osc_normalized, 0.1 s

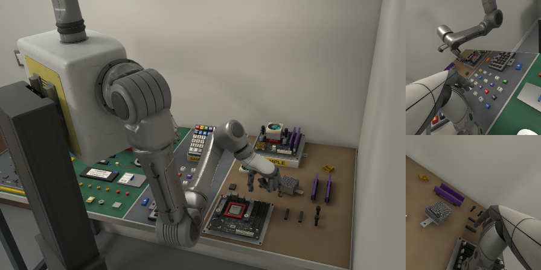R 461 -264 73, 1 -2 -100, 37 -93 2, 55, tips 11 2 134, 17 100 136, 7 47 80, -11 44 71. L 378 193 133, 0 0 -100, -14 99 0, 104, tips 9 10 133, 25 -112 135, 7 -113 135, -11 -113 131. Base. Camera -307 -903 880, 54 67 -51, 75 -66 -7

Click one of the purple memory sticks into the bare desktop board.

[0.062, -0.023, 0.010, 0.003, -0.011, 0.013, 0.19, 0.004, 0.022, 0.001, 0.000, -0.019, 0.005, 0.000, 0.000, 0.000, 0.000, 0.000, 0.000, 0.000, 0.000, 0.000, 0.000, 0.000, 0.000, -1.00, 0.000, 0.000, 0.000, 0.000, 0.000, 0.000, 0.000, 0.000, 0.000, 0.000, 0.000, 0.000, 0.000, 0.000, 0.000]
